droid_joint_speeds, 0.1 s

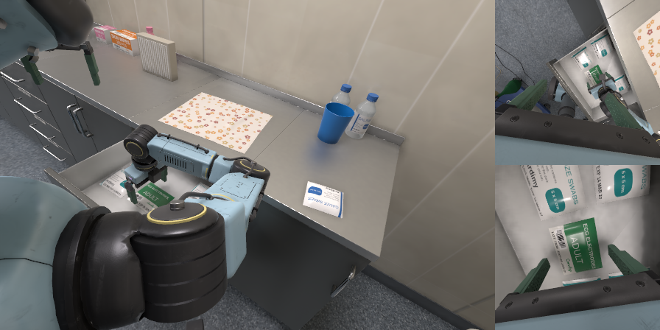R joints 55 32 -69 101 59 -89 17, 444 -122 53, 9 8 -99, 70 -71 1, 110. L joints 116 3 -101 56 -63 98 -128, 515 15 386, 0 0 -100, 0 -100 0, 110. Torso joints 223. Camera -107 -254 656, 70 -24 -67, -22 -97 12

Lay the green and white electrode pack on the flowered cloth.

[-0.12, -0.05, -0.06, -0.13, -0.13, 0.15, -0.04, 0.00, 0.00, 0.00, 0.00, 0.00, 0.00, 0.00, 0.00, 0.00, 0.000]
